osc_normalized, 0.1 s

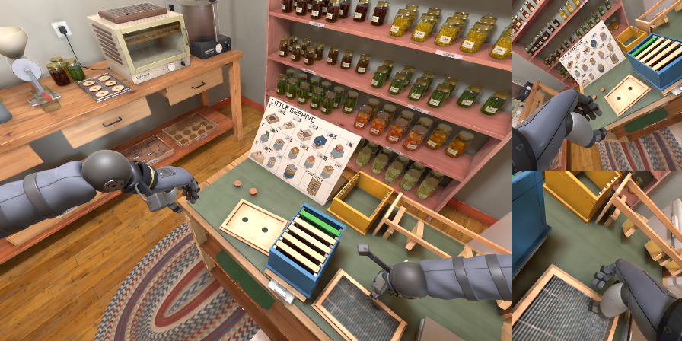R 306 -376 859, -17 23 -96, 59 -76 -29, 27, tips 15 27 124, 23 68 125, 6 68 125, -10 40 66, -21 39 60. L 501 128 1099, 0 0 -100, -71 71 0, 24, tips 15 -27 124, 21 -66 125, 4 -66 125, -12 -67 122, -28 -68 109. Base. Camera 130 -9 1586, 69 -8 -72, -12 -99 0

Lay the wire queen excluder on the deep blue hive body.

[0.001, 0.004, -0.043, 0.000, 0.000, 0.000, 0.43, 0.000, 0.000, 0.000, 0.000, 0.000, 0.000, 0.000, 0.000, 0.000, 0.000, 0.000, 0.000, 0.000, 0.000, 0.000, 0.000, 0.000, 0.000, 0.000, 0.000, 0.000, 0.52, 0.000, 0.000, 0.000, 0.000, 0.000, 0.000, 0.000, 0.000, 0.000, 0.000, 0.000, 0.000, 0.000, 0.000, 0.000, 0.000, 0.000, 0.000]
